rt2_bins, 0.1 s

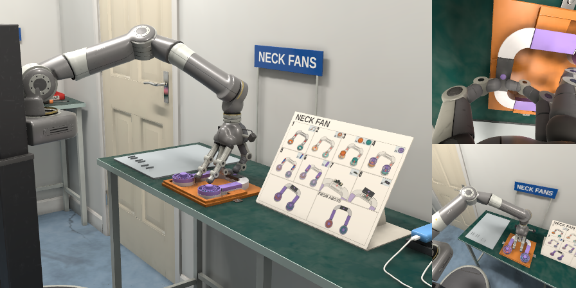R 422 -546 837, 1 -1 -100, -98 18 -1, 6, tips 0 -18 158, 30 121 160, 0 12 160, -30 121 160. Camera -985 -1645 1378, 75 62 -24, 64 -77 1

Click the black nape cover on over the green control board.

0 128 128 126 128 128 128 255 128 129 128 128 128 128 128 128 128 128 128 128
